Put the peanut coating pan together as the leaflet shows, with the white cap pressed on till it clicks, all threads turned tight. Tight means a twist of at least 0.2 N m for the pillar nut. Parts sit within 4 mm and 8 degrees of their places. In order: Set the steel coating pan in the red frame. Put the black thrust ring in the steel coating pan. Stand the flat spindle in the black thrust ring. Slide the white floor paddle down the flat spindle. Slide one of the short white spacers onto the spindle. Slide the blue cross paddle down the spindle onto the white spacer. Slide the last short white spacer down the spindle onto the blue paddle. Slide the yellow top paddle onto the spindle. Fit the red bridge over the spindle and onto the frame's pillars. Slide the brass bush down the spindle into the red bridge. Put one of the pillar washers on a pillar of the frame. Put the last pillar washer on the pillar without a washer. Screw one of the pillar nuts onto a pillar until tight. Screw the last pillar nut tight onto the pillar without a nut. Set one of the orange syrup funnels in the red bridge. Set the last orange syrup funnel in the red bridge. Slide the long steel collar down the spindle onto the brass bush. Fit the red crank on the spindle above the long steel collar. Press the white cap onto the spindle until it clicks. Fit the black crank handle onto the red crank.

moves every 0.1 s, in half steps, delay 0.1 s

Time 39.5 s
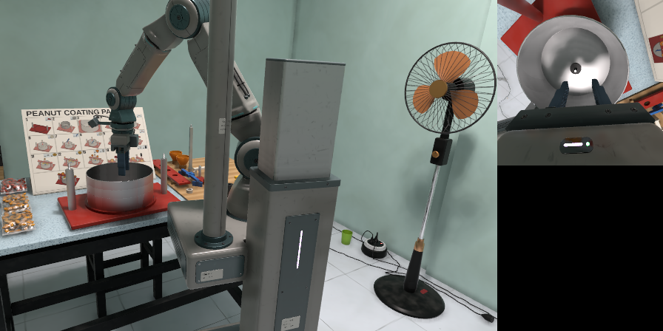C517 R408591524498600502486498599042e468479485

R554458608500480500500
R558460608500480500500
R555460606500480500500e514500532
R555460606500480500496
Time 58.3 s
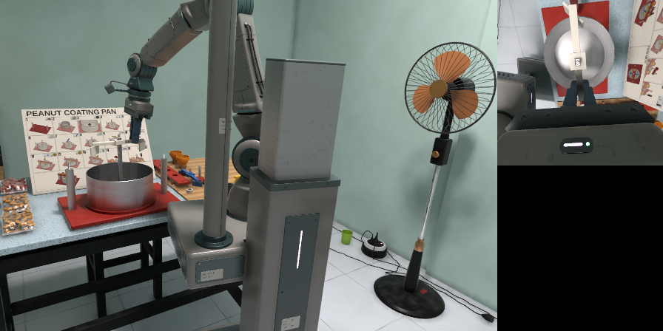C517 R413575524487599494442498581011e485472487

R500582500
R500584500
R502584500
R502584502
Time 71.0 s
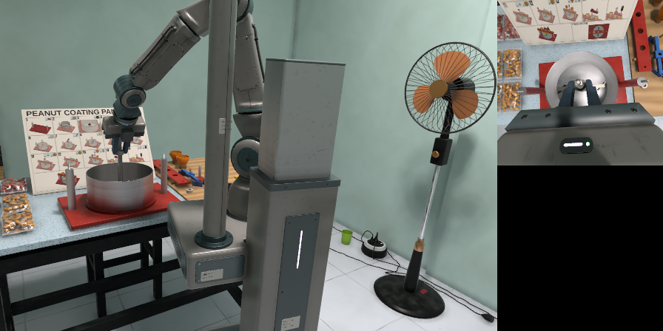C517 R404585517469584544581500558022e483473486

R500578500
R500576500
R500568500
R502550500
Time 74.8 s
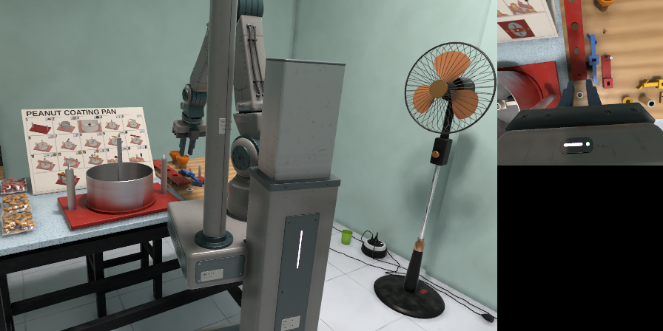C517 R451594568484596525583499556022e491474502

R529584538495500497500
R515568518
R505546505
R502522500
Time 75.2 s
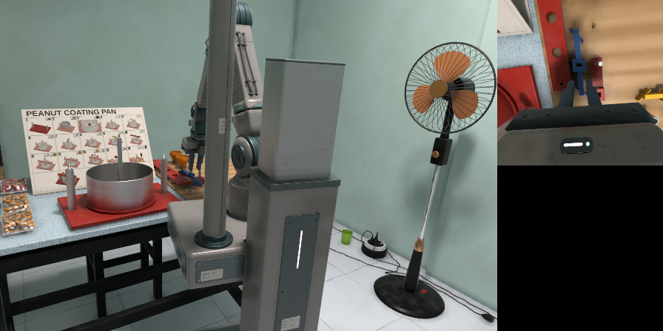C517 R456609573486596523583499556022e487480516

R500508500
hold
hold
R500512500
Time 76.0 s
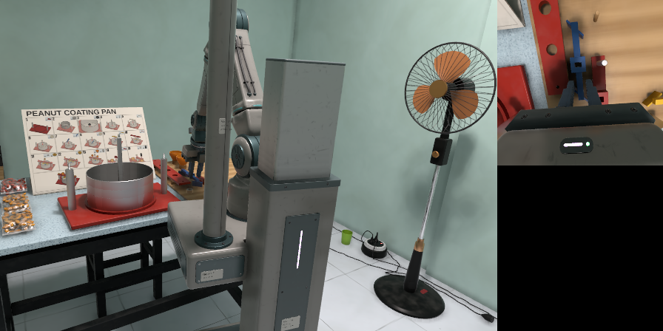C517 R456616573486596523583499556022e485483521

hold
hold
R500498500500500500478
hold
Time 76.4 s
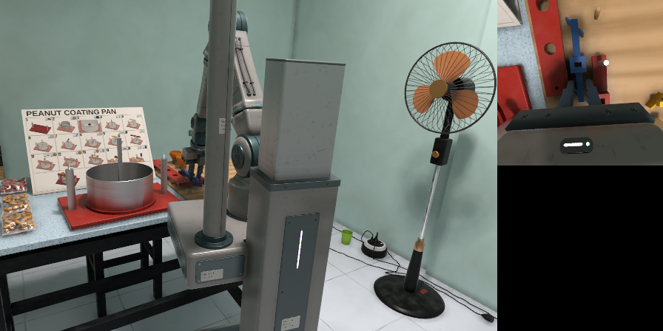C517 R456617573486596523583499556015e484483522

hold
hold
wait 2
R500484500
R500466500
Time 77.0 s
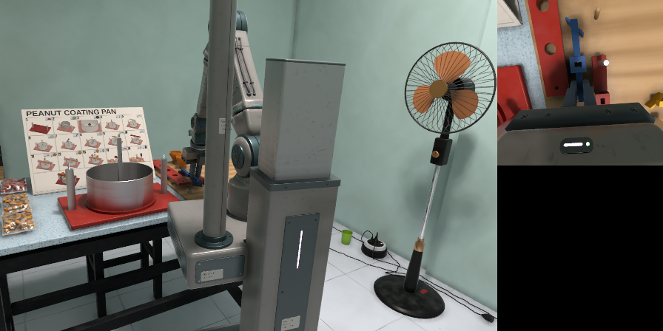C517 R456615573486596523583499556011e485483521

R500438500
R498416500
R497396494
R492388487
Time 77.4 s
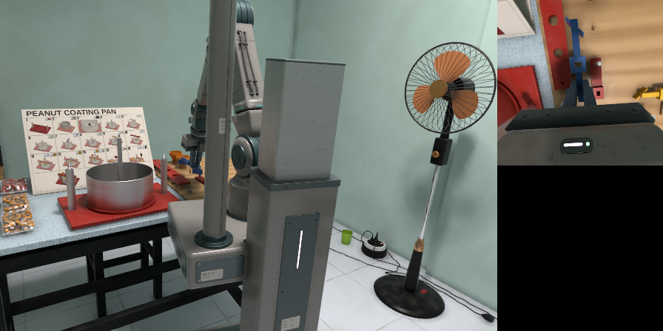C517 R455595572485596523583499556011e490476507

R478394467
R462408446500498500500
R450426425
R442442413
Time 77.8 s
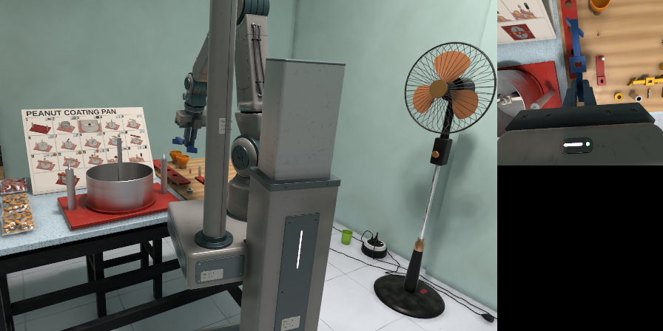C517 R448578561485596523583499556011e499470490

R439452407
R437454408498498500500
R437452408
R437452408500498500500
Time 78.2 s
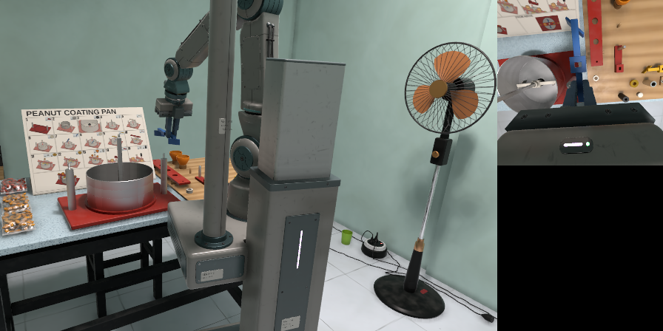C517 R435568541485596523582500557011e505469481

R437452408500498500500
R439454409
R445466416498498500500
R453482429
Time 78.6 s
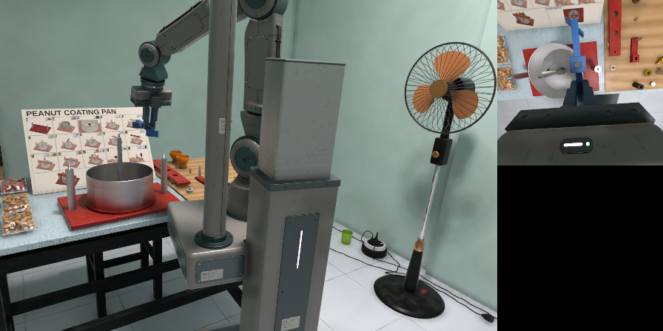C517 R422558521484596522582500558011e507469478

R470506457
R487522482
R497518496
R500508500
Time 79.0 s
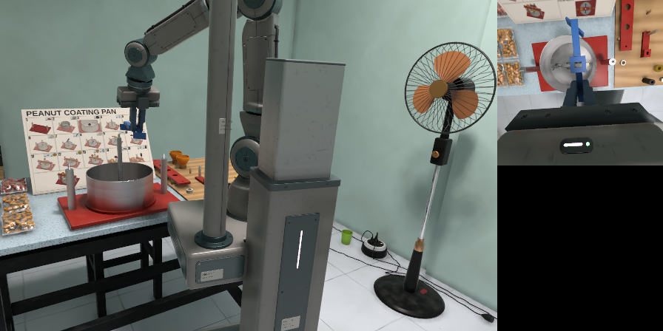C517 R418561515484596522581500558011e504469478

hold
hold
hold
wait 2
R491500494
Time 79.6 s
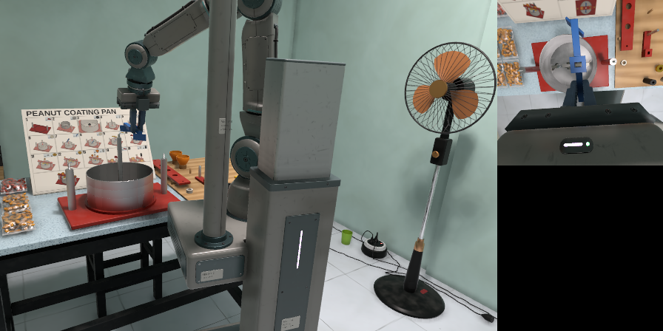C517 R418561515484596522581501558011e504469478

R480500487
R468502479
R463502476
R470506479
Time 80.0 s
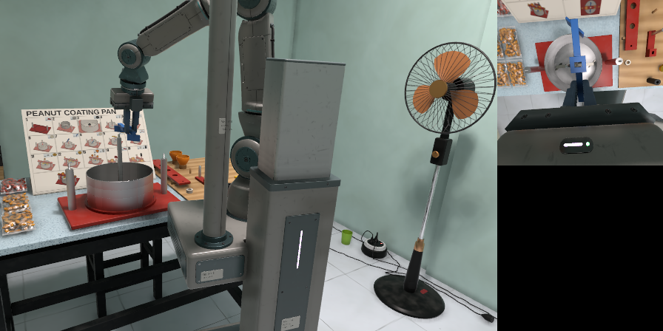C517 R411561511484596522581500558011e500469480

R480510487
R491512494
R497510496
R502510498
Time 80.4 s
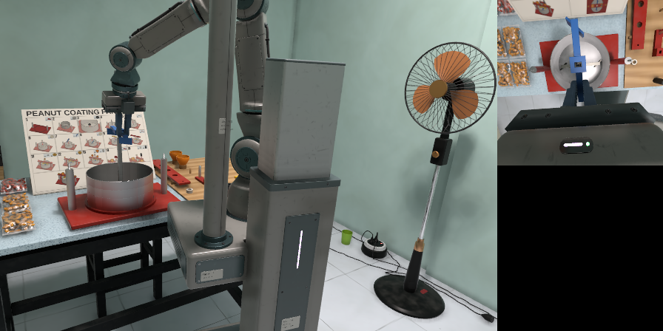C517 R409564509484596522581501558011e497470481

R500512500
R500512500
R500512500
R500512500
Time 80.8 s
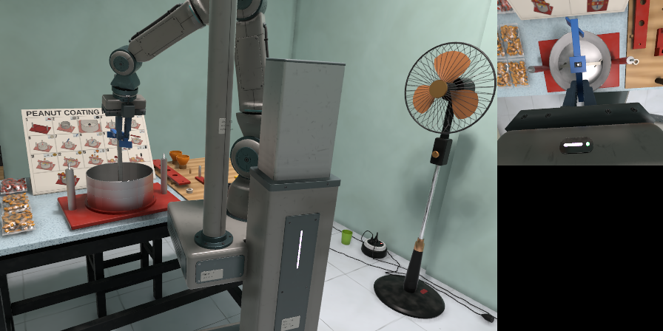C517 R409566509484596522581501558011e496470482

R500512502
hold
hold
hold
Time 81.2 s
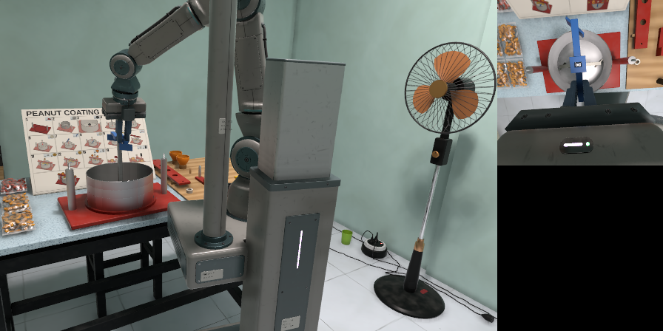C517 R409568510484596522581501558011e495470482

R500516500
R500538500
R500562500
R500578500
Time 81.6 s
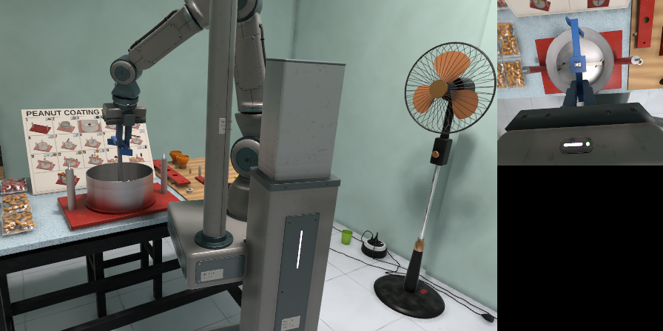C517 R409578510484596521581500558011e491471484

R502588498
R502590498
R502588500
R500580500
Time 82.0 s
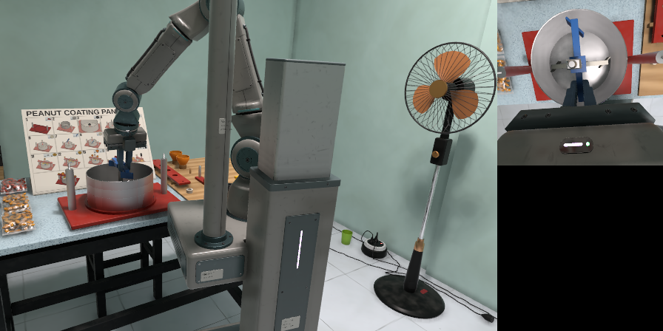C517 R409597509484596521581501558011e479475489

R500560500
R502538500
R502518500
hold
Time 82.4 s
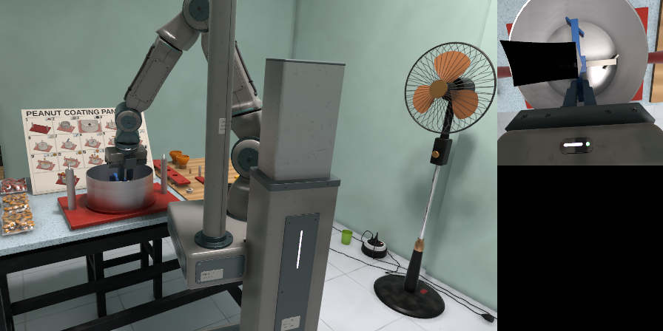C517 R409604509484596521581501558011e471478490

hold
hold
R500500500500500500514
hold
hold
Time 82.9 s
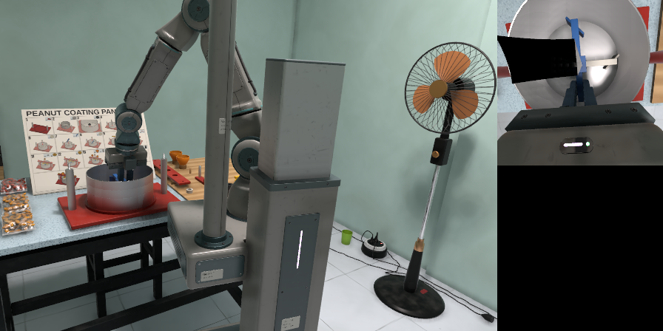C517 R409604509484596521581501558025e471478490

hold
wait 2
R500482500
R500462500
R500432500
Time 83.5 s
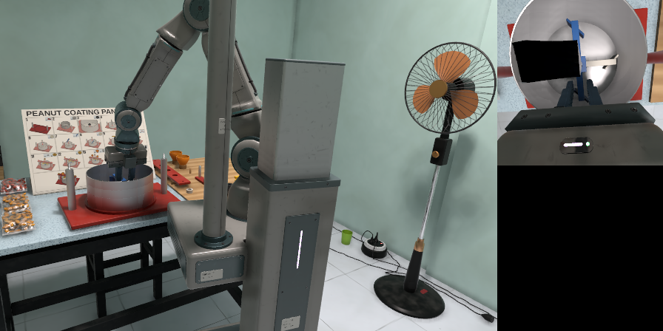C517 R409600509484596522581501558025e474476489

R500406500
R500386500
R500376500
R500372500
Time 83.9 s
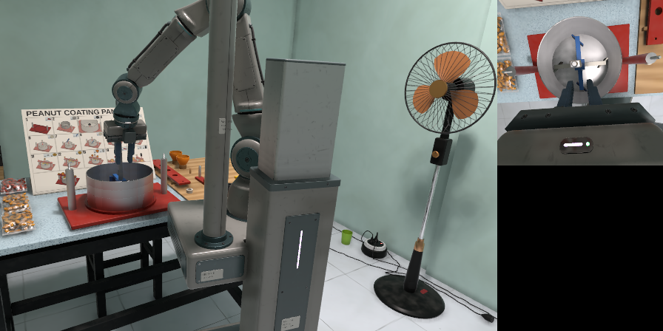C517 R409577509484596522581501558025e490471484

R502372502500502500500
R505372507500512500500
R513378514502524500503
R525404528504542501500
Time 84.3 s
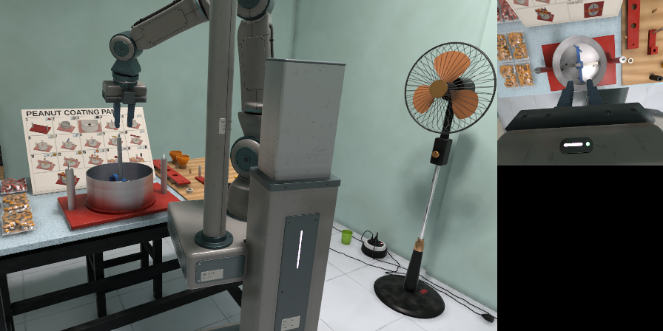C517 R411550511485596523586501551028e502469479

R535436538506560501500
R541470546508568501500
R541494546508570501503
R542504543508570501500
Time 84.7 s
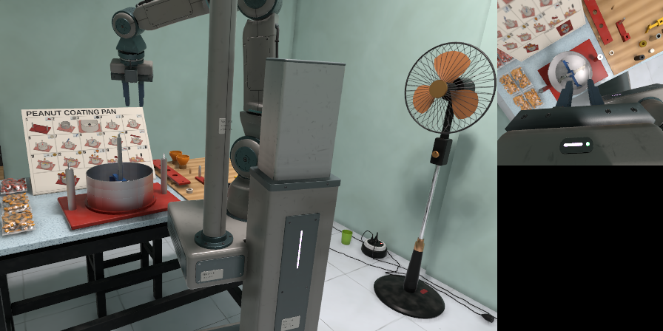C517 R419541519497595532600501506031e504469478

R544504541510568498500
R544504541510568496500
R543502539508568497503
R543504539508570497500
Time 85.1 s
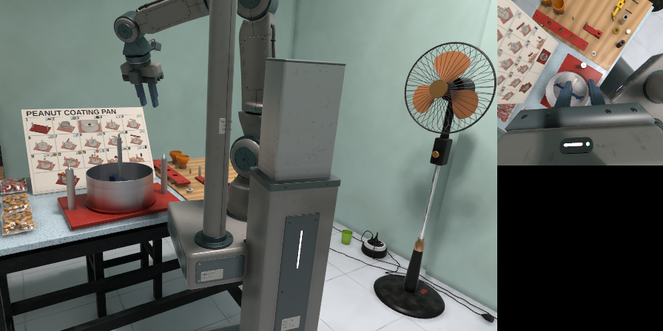C517 R430542529518593533587501451034e501469481

R545502537507570495500
R545504535505568493500
R543504535505568493503
R542504533505568493500
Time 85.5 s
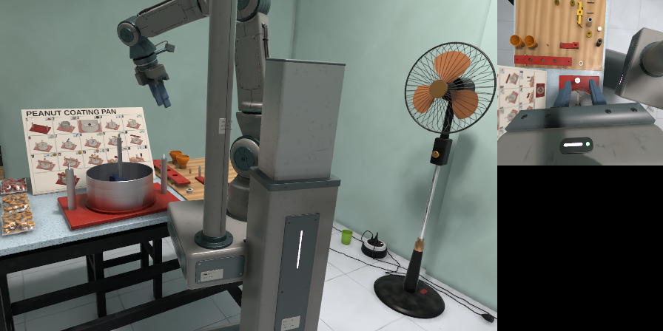C517 R439543537536590523552501414037e496470486

R542502533505568493500
R542502531503568493500
R540504532501568492504
R538510532501568492500
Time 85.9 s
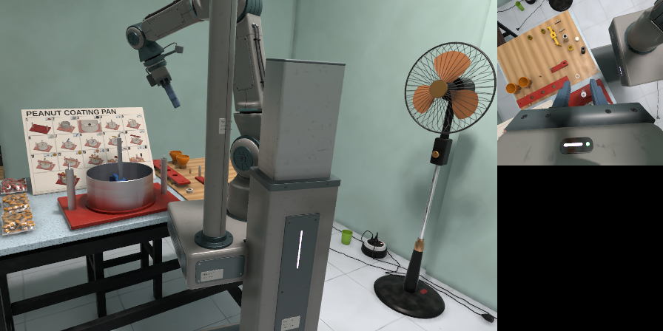C517 R447544543546588505509501400041e491472493

R538522530501566492500
R533550525499558494500
R526578522497550494500
R517596515497532496500
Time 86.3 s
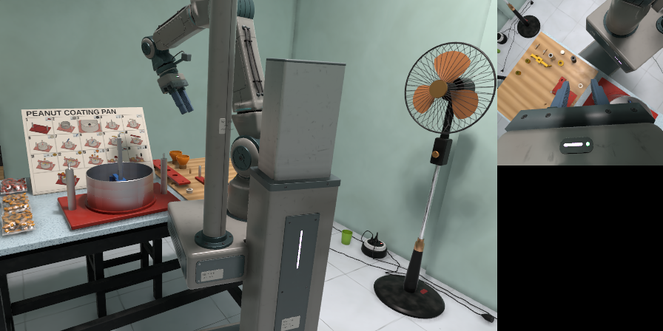C517 R454554549548586483466500406041e485475502

R510602508500516498500e467518530
R504602501
R500600500
R500600500
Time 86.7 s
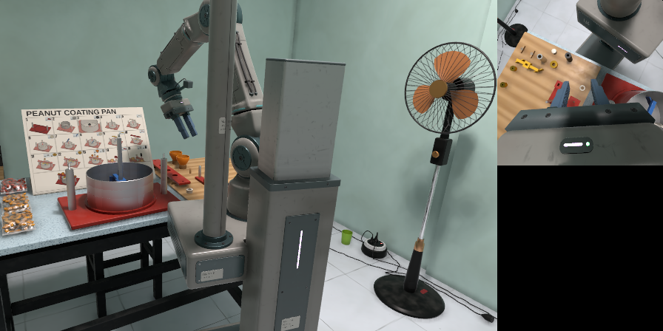C517 R455579550548585479459500409041e478479508

R500600500
R498600500
R498600500
R500598500
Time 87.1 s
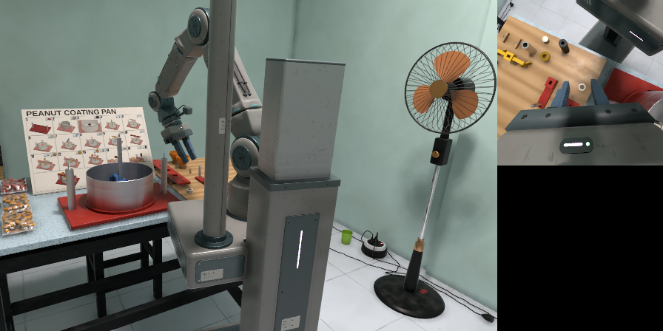C517 R455598550548585479459500409041e469487516

R500592500e452542525
R500572500e451536509
R500548500e461526499
R502524500e479514498
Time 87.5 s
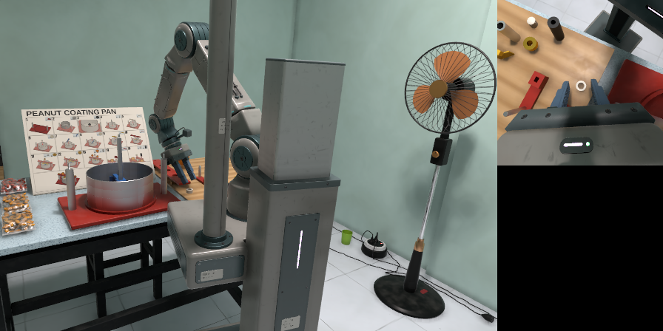C517 R455614550548585479459500409041e459495519

hold
hold
hold
R498510500500502500500
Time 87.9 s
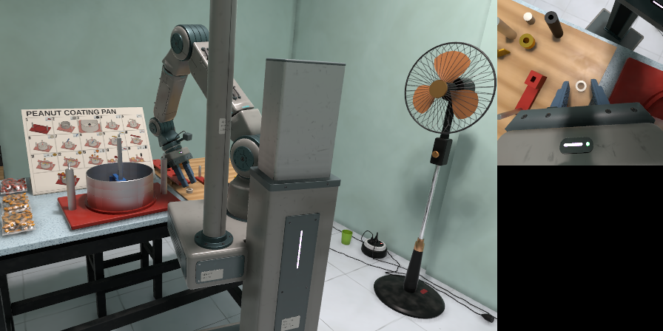C517 R455615550547586479459500409041e459495519

R498520500e482514499
R500526500500500500500e475516498
R500524498e479514498
R500516500
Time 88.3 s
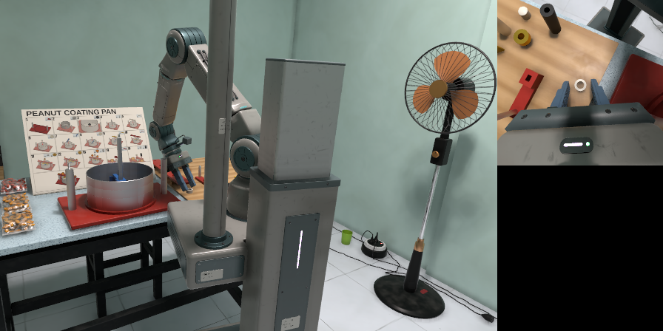C517 R455620550547585479459500409041e454498519

R500506500
hold
R502498500500500500460
R500500500
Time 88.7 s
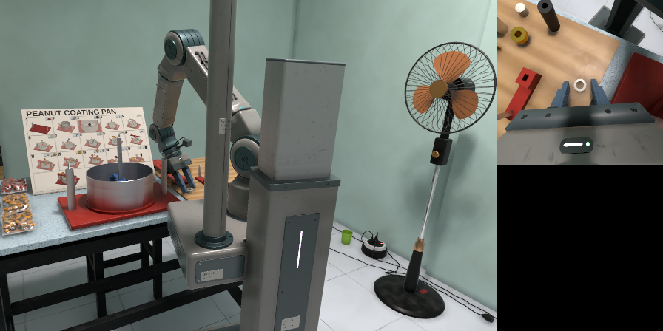C517 R455620550547585479459500409024e454499519

hold
hold
hold
hold
R500484500
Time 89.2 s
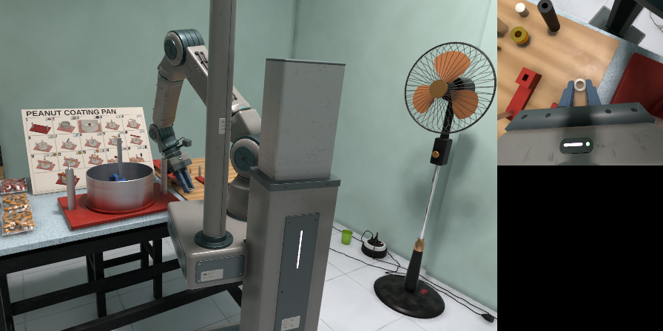C517 R454620550548585479459500409022e454499519

R500462500
R500432500
R500410500
R500390500
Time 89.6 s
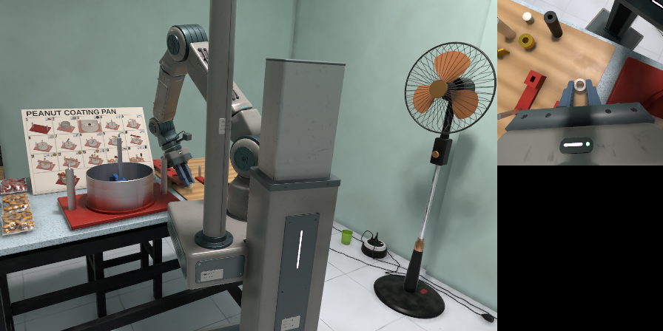C517 R454610550547586479459500409022e460491514

R502378500
R502372500
R500372500
R500374500
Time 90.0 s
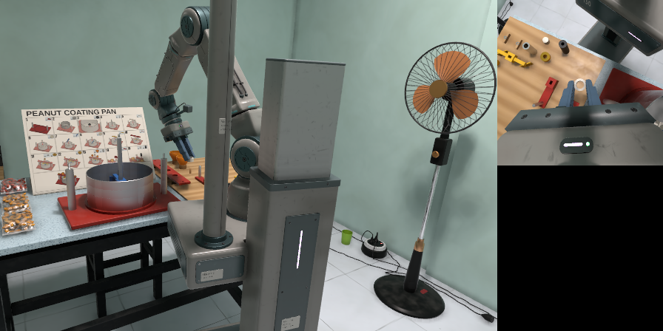C517 R455584550547586479459500409022e472481505

R498374498500498498500
R491374494500488498500
R481382487500474500500
R468412479500456498500
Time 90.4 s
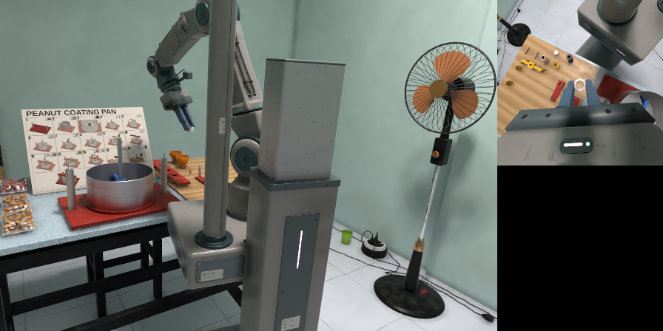C517 R453557549548586482464501407022e481475497

R456446471500440498500
R446478469500432498500
R445496467500432500500
R445508467500432500500
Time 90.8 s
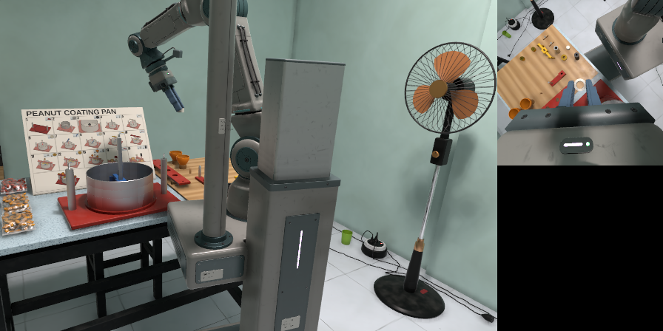C517 R444547543552585505507501400022e483473491

R445508467500432500500
R443508467500432500500
R442508468498432500500
R441508466498432500500
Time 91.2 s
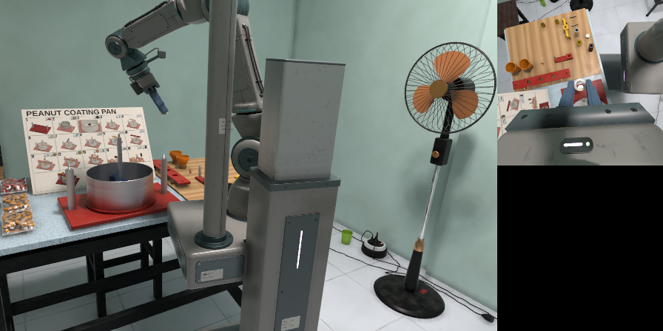C517 R430549534542585532560501420022e484473486

R441508466500432500500
R441508464500432500500
R440510462500434500500
R440508462500434502500
